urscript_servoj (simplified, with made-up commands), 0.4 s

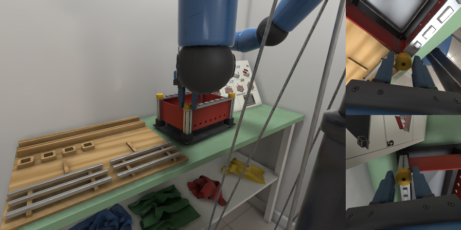R joints -18 33 59 0 -92 -99, 601 -45 158, 0 0 -100, -89 -45 0, 37. L joints -17 -13 119 0 -106 156, 339 135 156, 0 0 -100, -66 -75 0, 37. Torso joints 845. Base. Camera -263 379 362, 89 -28 -35, -30 -95 0
right: servoj([-0.3142, 0.5772, 1.0351, 0.0047, -1.6106, -1.7254])
right: rq_move(155)
left: servoj([-0.3042, -0.2229, 2.0758, -0.0013, -1.8535, 2.7276])
left: rq_move(154)
set_torso([0.845])
set_base([0.000, 0.000, 0.0000])

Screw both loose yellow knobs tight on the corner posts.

right: servoj([-0.3139, 0.5755, 1.0366, 0.0046, -1.6109, -1.7257])
right: rq_move(255)
left: servoj([-0.3039, -0.2223, 2.0748, -0.0016, -1.8530, 2.7254])
left: rq_move(254)
set_base([0.000, 0.000, -0.0001])
